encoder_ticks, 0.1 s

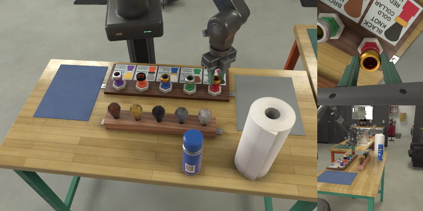R joints -40 53 80 0 47 -165, 519 296 854, 0 0 -100, -42 91 0, 35. Torso joints 482. Camera 1212 88 1566, -64 -1 -77, 6 100 -6
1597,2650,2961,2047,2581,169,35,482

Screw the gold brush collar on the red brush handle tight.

1597,2650,2962,2047,2581,299,27,482
